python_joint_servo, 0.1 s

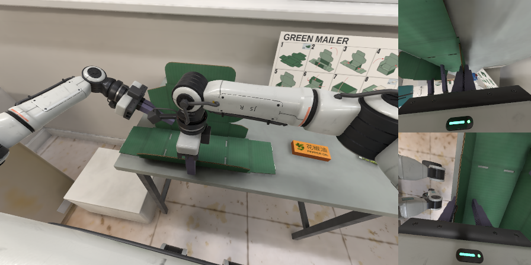R joints 84 -2 -92 84 -93 88 -7, 386 87 17, -4 0 -100, 100 5 -4, 46. L joints 51 53 -52 76 124 -74 -80, 517 198 57, 4 -85 -53, 100 6 -1, 3. Torso joints 259. Base. Head 12 50. Camera 145 16 463, 63 13 -76, 21 -98 0
right.servo_j([1.463, -0.031, -1.605, 1.467, -1.630, 1.529, -0.125])
right.gripper.move(0.046)
left.servo_j([0.883, 0.920, -0.901, 1.321, 2.162, -1.297, -1.397])
left.gripper.move(0.003)
torso.move(0.259)
base.move(0.000, 0.000, 0.000)
head.move(0.211, 0.871)

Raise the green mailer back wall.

right.servo_j([1.463, -0.024, -1.603, 1.465, -1.619, 1.538, -0.125])
left.servo_j([0.877, 0.919, -0.901, 1.318, 2.163, -1.295, -1.405])
left.gripper.move(0.000)
base.move(0.000, 0.000, -0.001)
